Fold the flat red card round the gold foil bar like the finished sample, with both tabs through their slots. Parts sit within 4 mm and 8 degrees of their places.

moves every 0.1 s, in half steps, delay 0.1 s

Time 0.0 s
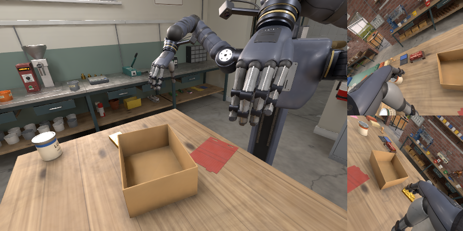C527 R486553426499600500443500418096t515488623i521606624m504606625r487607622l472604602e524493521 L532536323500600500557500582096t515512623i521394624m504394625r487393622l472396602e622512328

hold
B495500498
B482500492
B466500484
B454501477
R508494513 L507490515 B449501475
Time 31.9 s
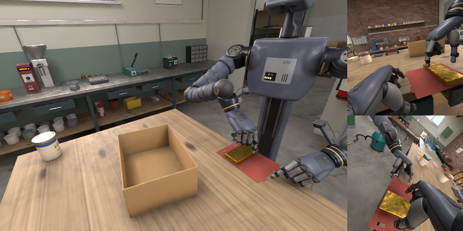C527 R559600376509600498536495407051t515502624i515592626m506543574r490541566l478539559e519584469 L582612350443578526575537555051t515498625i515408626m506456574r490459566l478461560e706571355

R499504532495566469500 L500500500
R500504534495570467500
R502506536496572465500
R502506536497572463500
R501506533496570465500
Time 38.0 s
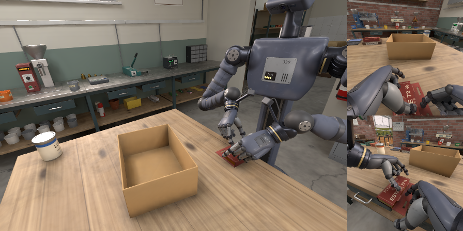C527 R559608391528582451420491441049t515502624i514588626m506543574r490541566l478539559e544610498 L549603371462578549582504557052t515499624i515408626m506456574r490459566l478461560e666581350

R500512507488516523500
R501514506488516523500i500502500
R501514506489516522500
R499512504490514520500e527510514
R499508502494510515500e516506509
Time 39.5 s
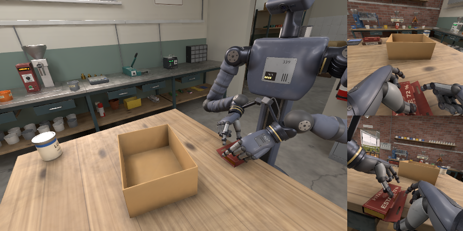C527 R552606389497579438417464458054t514499624i515593625m506543574r490541566l478539559e551613499 L548603371462578549582504557051t515499625i515408626m506456574r490459566l478461560e666581350

R457484457510494490500t502504501
R452488451512490487500t503504501 Lt493500499
R461492455512490484500
R479496468511490485500
R496498478508492489500
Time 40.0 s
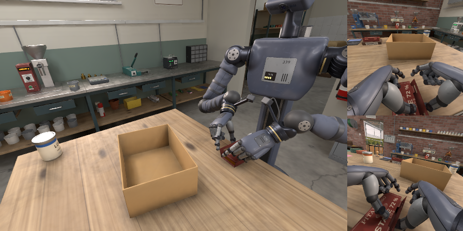C527 R543604378512584447418478448053t513501625i515593625m506543574r490541566l478539559e541608487 L548603371462579549582504557052t515499624i515408626m506456574r490459566l478461560e666581350

R503498485506496495500t504504500 Lt494499500
R504500488502498497500
R504500491
R502500497t506503500
R495500506
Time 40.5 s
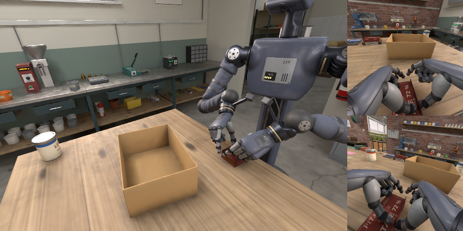C527 R544604376516585449419482445052t512501624i515593625m506543574r490541566l478539559e540607483 L548603371462579549582504557052t515499624i515408626m506456574r490459566l478461560e666581349

R491500516t508503501 Lt495499500
R488502521
R488502521t500499500
R492502511t497498500
R498502503t496497500
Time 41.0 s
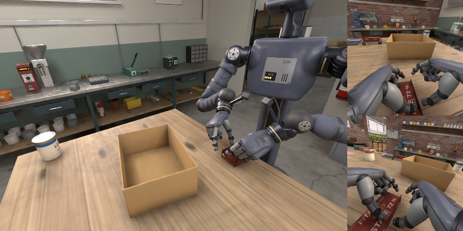C527 R541604381516585449418482445050t518503625i515593625m506543574r490541566l478539559e539607488 L549603371462579549582504557052t516499625i515408626m506456574r490459566l478461560e666581350

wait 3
Lt495499499
R498502499
R496502499
hold
hold
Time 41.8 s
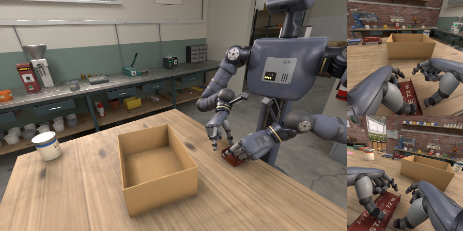C527 R541604381515585449418482445052t515501625i515593625m506543574r490541566l478539559e539607489 L549604371462579549582504557052t516499624i515408626m506456574r490459566l478461560e666581350

hold
R499478522e484490508 L500502500t495499500
R498456543 L500494500e501492496
R497448549 L498484499
R498454543 L504474495498500503500t497500501
R501472526503500500500 L516462482495502504500t502500501
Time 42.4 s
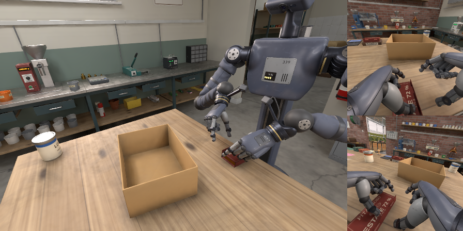C527 R540595389515584449418482445052t515501625i515593625m506543574r490541566l478539559e534604493 L548601371462579548582505557051t511498624i515408626m506456574r490459566l478461560e666579348

R501490508 L528452464491504506500t503500501
R500498500500500500500 L539448452488504506500t503500500
L541454453488504506500
L525470471
hold
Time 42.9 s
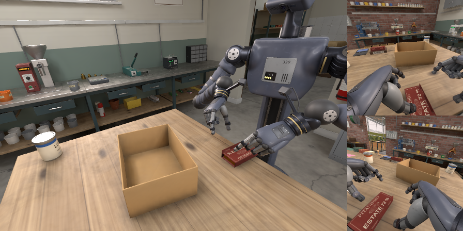C527 R540593391515585449418482445052t515501625i515593625m506543574r490541566l478539559e534603493 L557589360459581542583514554051t514498625i515408626m506456574r490459566l478461560e676571345

L500500500500500500500
hold
L500500500
hold
hold
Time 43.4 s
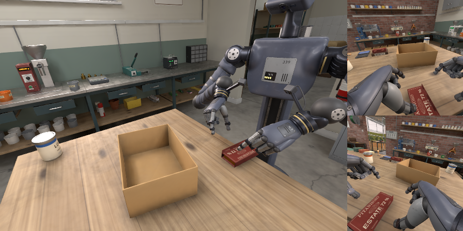C527 R540593391515585449418482445052t515501625i515593625m506543574r490541566l478539559e534603493 L557589360459581542583514554051t515499625i515408626m506456574r490459566l478461560e676571345

R503498500
R503498500
hold
hold
hold
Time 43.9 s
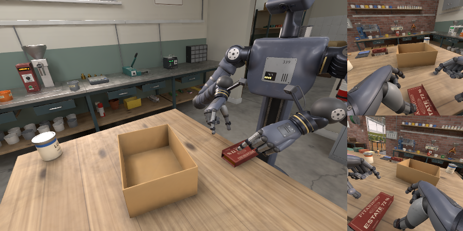C527 R541592391515585449418482445052t515501625i515593625m506543574r490541566l478539559e534603492 L557589360459581542583514554051t515499625i515408626m506456574r490459566l478461560e676571345

hold
hold
hold
hold
hold
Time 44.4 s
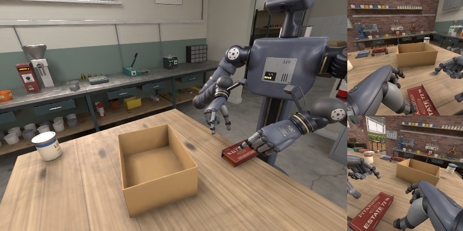C527 R541592391516585449418482445052t515501625i515593625m506543574r490541566l478539559e534603492 L557589360459581542583514554051t515499625i515408626m506456574r490459566l478461560e676571345

done
